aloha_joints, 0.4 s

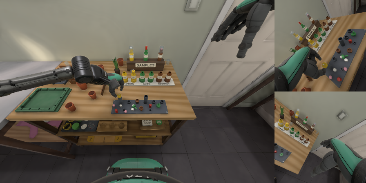R joints 89 70 -41 121 -98 103 -136, 425 -275 349, 0 -1 -100, 100 0 0, 96, tips 15 -12 123, 21 106 124, 4 106 125, -13 107 122, -28 104 102. L joints 84 59 -82 128 58 -63 45, 445 98 105, -1 0 -100, -87 49 0, 20, tips 15 -23 124, 15 -72 125, 6 -44 74, -10 -40 66, -21 -39 59. Torso joints 253. Base. Head 0 42. Camera 132 0 463, 66 0 -75, 0 -100 0
[1.462, 1.035, -1.439, 2.235, 1.014, -1.101, 0.777, 0.21, 0.015, -0.023, 0.124, 0.015, -0.072, 0.125, 0.006, -0.044, 0.074, -0.010, -0.040, 0.066, -0.021, -0.039, 0.059, 1.561, 1.230, -0.713, 2.118, -1.717, 1.798, -2.380, 1.00, 0.015, -0.012, 0.123, 0.021, 0.106, 0.124, 0.004, 0.106, 0.125, -0.013, 0.107, 0.122, -0.028, 0.104, 0.102, 0.253, 0.000, 0.000, 0.000, 0.000, 0.733]

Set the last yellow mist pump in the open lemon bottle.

[1.416, 1.031, -1.463, 2.224, 0.950, -1.065, 0.790, 0.21, 0.015, -0.023, 0.124, 0.015, -0.071, 0.125, 0.006, -0.044, 0.074, -0.010, -0.040, 0.066, -0.021, -0.039, 0.059, 1.560, 1.230, -0.713, 2.118, -1.718, 1.798, -2.380, 1.00, 0.015, -0.012, 0.123, 0.021, 0.106, 0.124, 0.004, 0.106, 0.125, -0.013, 0.107, 0.122, -0.028, 0.104, 0.102, 0.253, 0.000, 0.000, 0.000, 0.000, 0.733]
